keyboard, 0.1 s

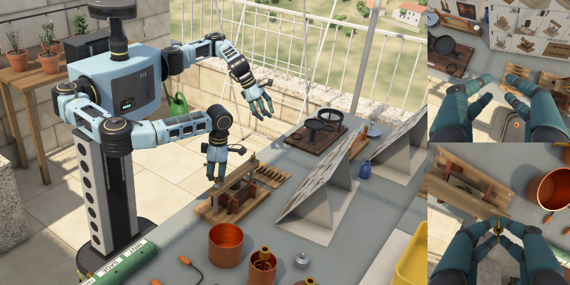R 32 820 1108, 0 100 0, -16 0 -99, 0, tips 18 -7 130, 19 6 130, -19 6 130, -19 -7 130. L 228 768 1462, 53 83 -15, -35 5 -94, 20, tips 19 18 131, 19 -18 131, -19 -18 131, -19 18 131. Base. Camera 1008, 1 53 85, 100 -3 0

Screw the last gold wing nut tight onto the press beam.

R> f2
